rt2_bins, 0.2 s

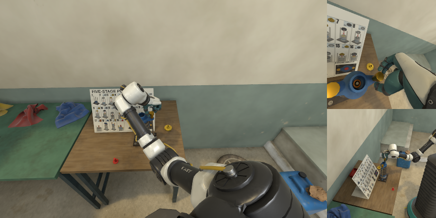R 519 -384 245, 0 -1 -100, 17 -99 1, 31, tips 15 24 124, 23 70 125, 6 70 125, -10 40 66, -21 39 59. Base. Head -42 41. Camera 55 -60 756, 57 -50 -65, -67 -75 0

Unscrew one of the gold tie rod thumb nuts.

0 128 128 128 128 128 128 197 128 131 129 128 124 129 128 125 129 128 128 128 128 128 128 128 128 128 128 128
